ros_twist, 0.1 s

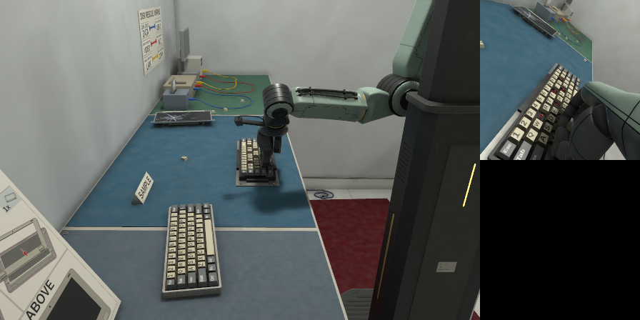R 109 441 24, 0 1 -100, 100 -4 0, 0, tips 22 48 127, 25 63 129, 9 54 77, -13 50 69. Base. Camera -941 527 505, 91 -1 -41, -1 -100 0

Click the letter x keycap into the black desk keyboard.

twist: {linear: {x: 0.064, y: 0.006, z: 0.134}, angular: {x: 0.07, y: 0.00, z: 0.16}}
gripper: {position: 0.007}
thumb: {thumb_x: -0.001, thumb_y: -0.046, thumb_z: 0.009}
index: {index_x: -0.007, index_y: 0.055, index_z: 0.002}
middle: {middle_x: -0.005, middle_y: -0.001, middle_z: 0.030}
ring: {ring_x: 0.000, ring_y: 0.004, ring_z: 0.023}
cmd_vel: {linear: {x: 0.000, y: 0.000}, angular: {z: 0.00}}
